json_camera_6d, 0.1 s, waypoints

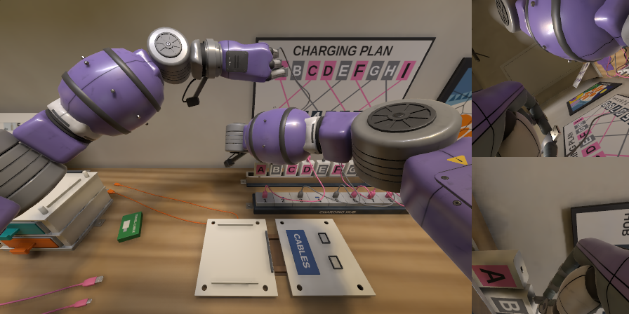R 144 -3 594, 75 52 42, 1 -64 77, 0, tips 15 39 124, 16 55 125, 6 46 63, -10 43 55. L 85 -204 392, 61 -38 69, -79 -33 52, 4, tips 17 -33 106, 19 -59 107, 7 -45 63, -10 -43 57. Base. Head 0 33. Camera 440, 0 -84 -54
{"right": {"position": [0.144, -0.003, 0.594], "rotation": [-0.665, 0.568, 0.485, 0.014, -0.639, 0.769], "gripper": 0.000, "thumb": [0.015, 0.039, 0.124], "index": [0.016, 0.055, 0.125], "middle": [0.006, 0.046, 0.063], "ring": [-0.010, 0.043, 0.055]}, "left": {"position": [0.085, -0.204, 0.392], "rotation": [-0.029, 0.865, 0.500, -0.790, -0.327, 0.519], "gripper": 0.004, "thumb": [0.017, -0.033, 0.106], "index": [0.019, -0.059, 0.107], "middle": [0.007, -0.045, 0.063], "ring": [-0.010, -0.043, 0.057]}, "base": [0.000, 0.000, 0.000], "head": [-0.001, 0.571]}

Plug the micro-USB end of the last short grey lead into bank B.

{"right": {"position": [0.143, -0.004, 0.593], "rotation": [-0.836, 0.400, 0.375, 0.045, -0.632, 0.773], "gripper": 0.000, "thumb": [0.017, 0.050, 0.120], "index": [0.018, 0.045, 0.121], "middle": [0.006, 0.045, 0.064], "ring": [-0.010, 0.043, 0.056]}, "left": {"position": [0.086, -0.204, 0.391], "rotation": [-0.029, 0.865, 0.501, -0.790, -0.327, 0.519], "gripper": 0.000, "thumb": [0.017, -0.036, 0.105], "index": [0.019, -0.055, 0.105], "middle": [0.007, -0.045, 0.063], "ring": [-0.010, -0.042, 0.056]}, "base": [0.000, 0.000, 0.000], "head": [-0.005, 0.572]}
